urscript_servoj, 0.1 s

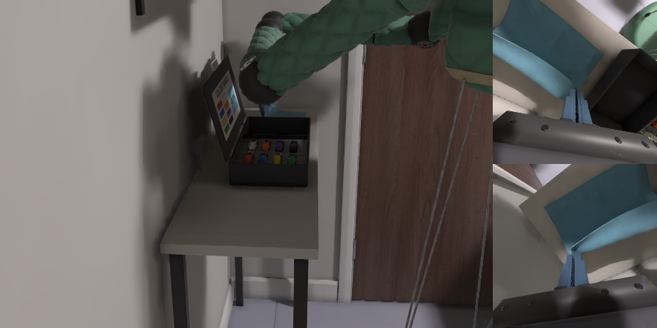R joints 53 26 -51 68 52 -93 11, 948 -246 107, 0 0 -100, -31 95 0, 3. L joints 53 9 -62 76 -131 97 -72, 836 -93 108, 0 0 -100, -81 59 0, 2. Torso joints 886. Base. Camera -382 1341 593, 63 -69 -35, -74 -67 -2
servoj([0.9277, 0.4619, -0.8968, 1.1825, 0.9077, -1.6248, 0.1863]) # right
rq_move(249) # right
servoj([0.9261, 0.1650, -1.0901, 1.3231, -2.2833, 1.6897, -1.2503]) # left
rq_move(251) # left
set_torso([0.886])
set_base([0.000, 0.000, 0.0000])

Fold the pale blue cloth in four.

servoj([0.9104, 0.4836, -0.8908, 1.2158, 0.9115, -1.6280, 0.2011]) # right
rq_move(255) # right
servoj([0.9130, 0.1628, -1.0858, 1.3403, -2.2950, 1.6992, -1.2485]) # left
rq_move(254) # left
set_base([0.000, 0.000, -0.0003])
